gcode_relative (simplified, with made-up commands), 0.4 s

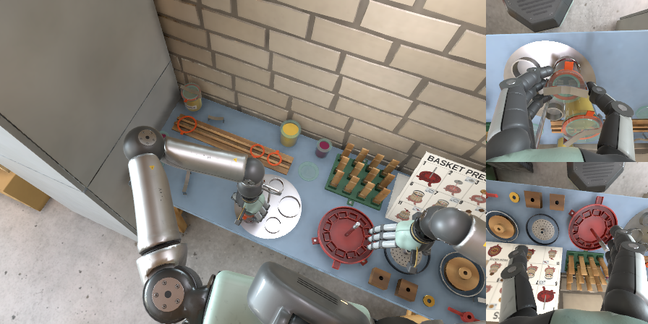R 351 -291 267, -1 0 -100, 0 100 0, 126, tips 0 -75 145, 23 74 147, 0 74 147, -23 74 147. L 408 149 84, -1 0 -100, 27 96 0, 61, tips 0 38 145, 23 -30 146, 0 -41 147, -23 -29 146. Base. Camera 50 68 1291, 40 11 -91, 24 -97 -1

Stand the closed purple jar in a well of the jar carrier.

T2 G91 G1 X0.0 Y0.0 Z0.0 A0.0 B0.0 C0.0 S81.6
T2 M100 (thumb) 0.0 12.6 0.1
T2 M100 (index) 0.0 -15.0 1.3
T2 M100 (middle) 0.0 -12.4 0.2
T2 M100 (ring) 0.0 -15.6 1.3
